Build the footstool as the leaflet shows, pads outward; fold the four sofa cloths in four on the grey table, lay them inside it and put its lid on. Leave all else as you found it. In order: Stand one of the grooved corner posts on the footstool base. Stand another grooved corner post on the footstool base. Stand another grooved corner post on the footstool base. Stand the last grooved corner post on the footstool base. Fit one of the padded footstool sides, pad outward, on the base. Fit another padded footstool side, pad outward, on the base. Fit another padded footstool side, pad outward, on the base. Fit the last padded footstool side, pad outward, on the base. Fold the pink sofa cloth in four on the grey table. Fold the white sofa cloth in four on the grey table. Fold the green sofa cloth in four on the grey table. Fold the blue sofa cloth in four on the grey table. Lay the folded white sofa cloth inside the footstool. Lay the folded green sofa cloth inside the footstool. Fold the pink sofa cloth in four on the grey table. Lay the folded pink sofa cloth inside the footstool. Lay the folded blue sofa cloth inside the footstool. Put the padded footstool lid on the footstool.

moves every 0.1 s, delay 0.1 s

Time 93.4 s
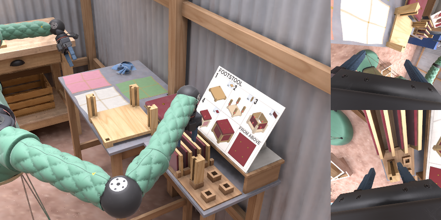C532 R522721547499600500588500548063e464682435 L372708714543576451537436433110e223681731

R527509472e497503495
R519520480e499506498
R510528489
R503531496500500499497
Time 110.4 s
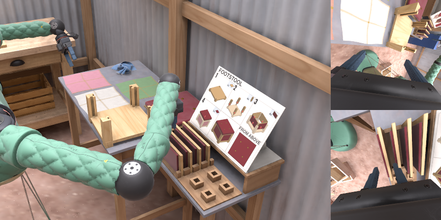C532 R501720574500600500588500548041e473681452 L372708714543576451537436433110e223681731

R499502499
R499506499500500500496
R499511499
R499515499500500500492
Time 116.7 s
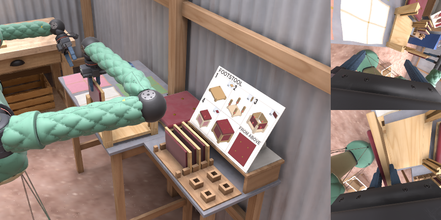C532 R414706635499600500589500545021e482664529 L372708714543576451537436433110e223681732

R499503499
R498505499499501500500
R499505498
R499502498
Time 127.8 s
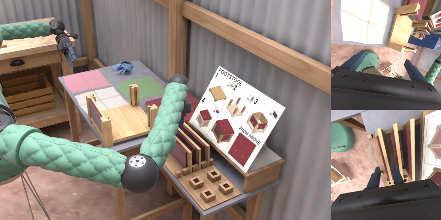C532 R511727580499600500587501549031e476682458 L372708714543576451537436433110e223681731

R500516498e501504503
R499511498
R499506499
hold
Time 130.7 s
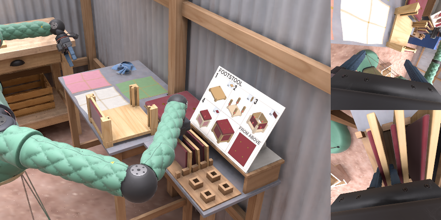C532 R510746579501600501587499549021e475688457 L372708714543576451537436433110e223681731

R499476499e503490507
R500469499e503490507
R500463499e503488506
R500457499e502485505
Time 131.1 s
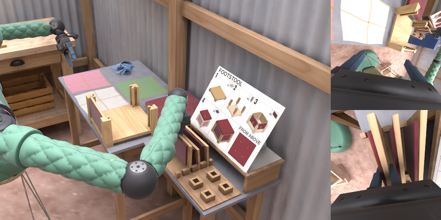C532 R510735580500600500587499549021e475683457 L372708714543576451537436433110e223681731

R500454499e503484508
R500451499e503484509
R498451500500501500500e503482510
R493459505500504500500
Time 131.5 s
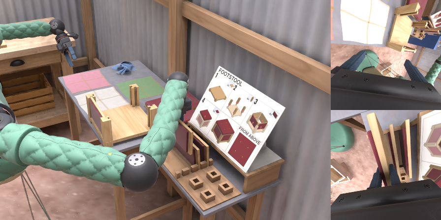C532 R510716580500600500588499548021e476676459 L372708714543576451537436433110e223681731

R487466513500507500500
R479478522500511500500
R472487530500515500500
R469491534500517500500e510494533
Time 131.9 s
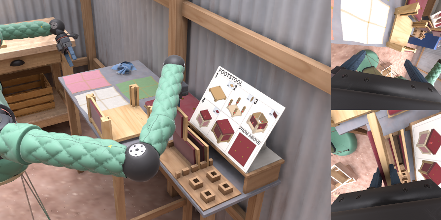C532 R503704587501600500593499536021e478671467 L372708714543576451537436433110e223681731

R467492535500517501500e509492533
R466493535500517501500e508491534
R467494534500518500500
R467492535500518500500
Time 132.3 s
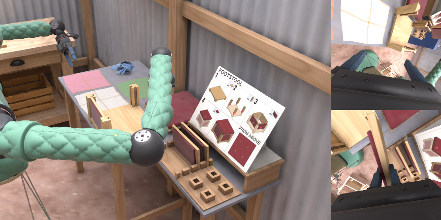C532 R489702603500600499599500511021e481667480 L372708714543576451537436433110e223681731

R467492535501517500500
R467493536501517500500
R467494535500518500500e504492542
R468496535500518501500e503492542
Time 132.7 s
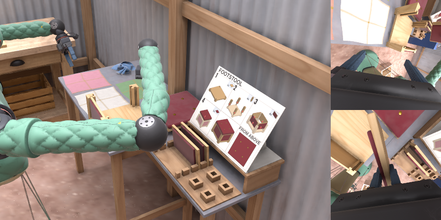C532 R476699619500600500599500485021e483664496 L372708714543576451537436433110e223681731

R469497536500518501500e501492544
R470499536500517500500e500495544
R469499537501518500500e498494546
R469498537501518500500
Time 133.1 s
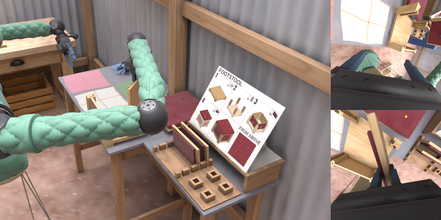C532 R462699635500600499591500459021e483660514 L372708714543576451537436433110e223681732

R470499535500517500500
R469499536500518500500
R469499536501518500500
R469499536501517500500e490494547
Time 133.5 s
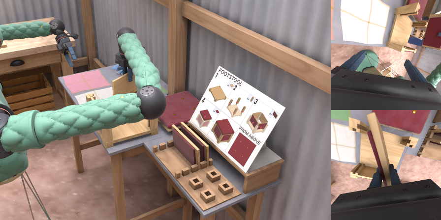C532 R449699651500600499577500436021e481658532 L372708714543576451537436433110e223681732

R469499537500517500500e488493548
R469498537500518500500e486494549
R471499534501517500500e486497544
R476502528501514500500e487499538
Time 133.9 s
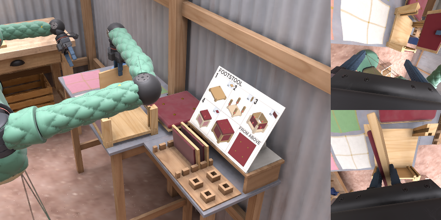C532 R436700668500600499558499418021e476654550 L372708714543576451537436433110e223681732

R481505521501511500500
R487509513500507500500
R492511507500504500500
R497511502
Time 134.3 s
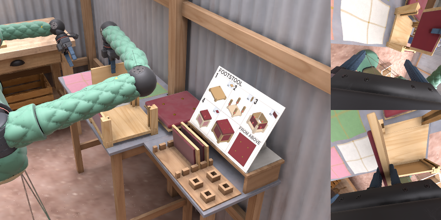C532 R429703676500600499545499411021e473655558 L372708714543576451537436433110e223681732

R499509499
hold
R499500499
hold
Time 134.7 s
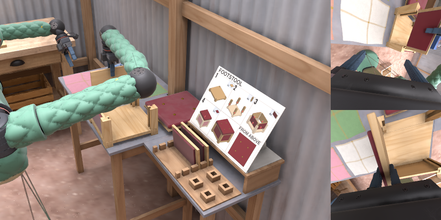C532 R429707677500600500544500410021e473656558 L372708714543576451537436433110e223681732

hold
R500500498
R500501498
R500502498501500499500
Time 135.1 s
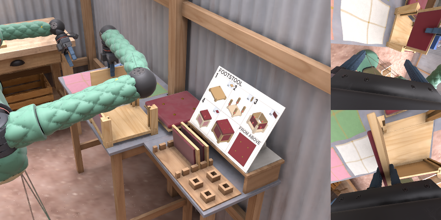C532 R429708677500600499545500410021e473657558 L372708714543576451537436433110e223681732

R500502498
hold
hold
hold
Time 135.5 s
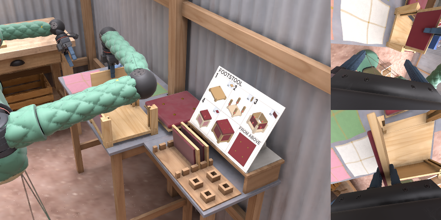C532 R429709677501600500545500410021e473657558 L372708714543576451537436433110e223681732

R499499498
R499501498
R499502499
R500502499
R500502499
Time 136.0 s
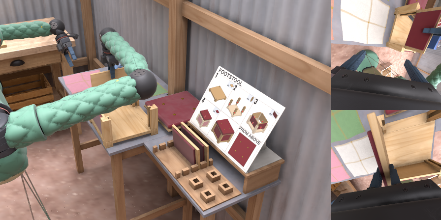C532 R429710677500600500545500410021e473658558 L372708714543576451537436433110e223681732

R500503498
R499503498
R499502498
R500502499
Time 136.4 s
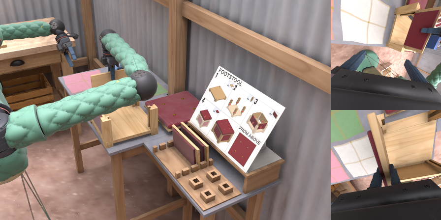C532 R429712677500600500545500410021e474659558 L372708714543576451537436433110e223681732

R500503499
hold
R499499498
hold
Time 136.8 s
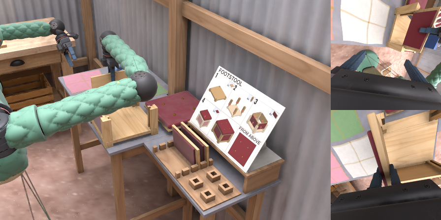C532 R429714677501600500545500410021e474660558 L372708714543576451537436433110e223681732

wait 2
R500499499
R500502499
R499504499
R499504498
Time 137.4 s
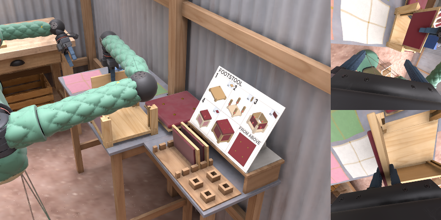C532 R429715677500600500545500410021e474661558 L372708714543576451537436433110e223681732

R499504498
R500504498e498502506
R500504499e498503506
R500503499
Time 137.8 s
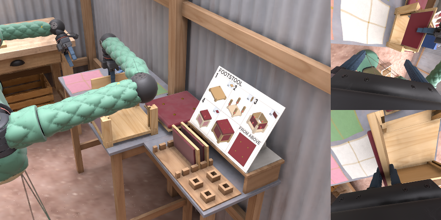C532 R429718677501600500545500410021e474661558 L372708714543576451537436433110e223681732

R499503498
R499503498
R499504499
R500504499
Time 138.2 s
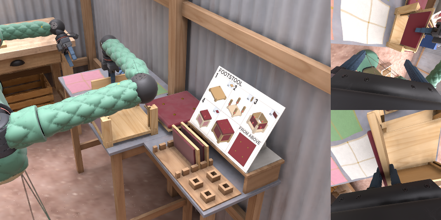C532 R429720677500600500545500410021e474663558 L372708714543576451537436433110e223681732

R500504499
R500504498
R499503498
R499503498
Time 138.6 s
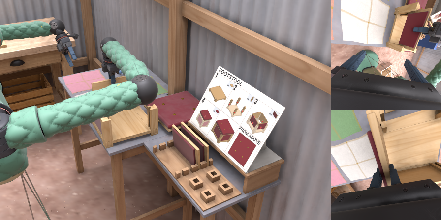C532 R429723677501600500545500410021e474664558 L372708714543576451537436433110e223681732

R499504499
R500504499
R500504498
R500504498
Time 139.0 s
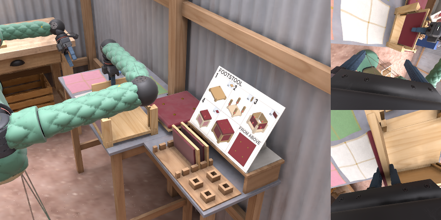C532 R429725677501600500544500410021e475666559 L372708714543576451537436433110e223681732

R499504498
R499503499
R499503499
R500504499
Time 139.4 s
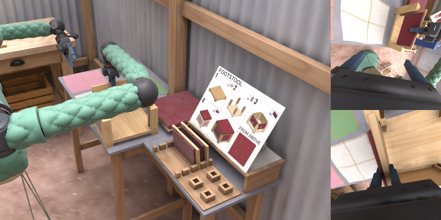C532 R429727677501600500545500410021e475667559 L372708714543576451537436433110e223681732

R500504498
R499503498
R499503498
R499504499
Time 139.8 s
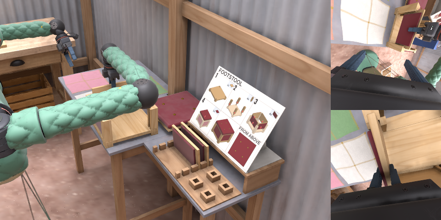C532 R429730677501600500545500410021e475669559 L372708714543576451537436433110e223681732

R500504499
R500504499e498503506
R499503498
R499503498
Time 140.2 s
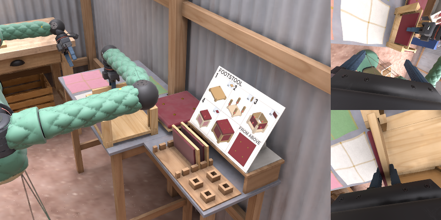C532 R429733677500600500545500410021e475669559 L372708714543576451537436433110e223681732

R500504498
R500504499
R500504499
R499504499
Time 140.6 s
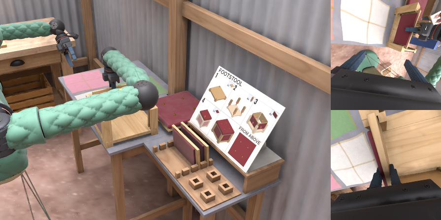C532 R429735677500600500545500410021e475671559 L372708714543576451537436433110e223681732

R499504498
R499503498
R500503499
R500503499
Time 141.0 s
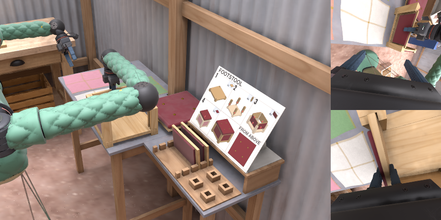C532 R429738677501600500545500410021e475672559 L372708714543576451537436433110e223681732

R499504499
R499504499
R499504498
R500504498
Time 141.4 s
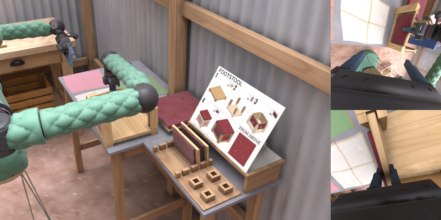C532 R428740677500600500545500410021e475674559 L372708714543576451537436433110e223681732

R500506498
R499509499
R500498499500500500500
hold
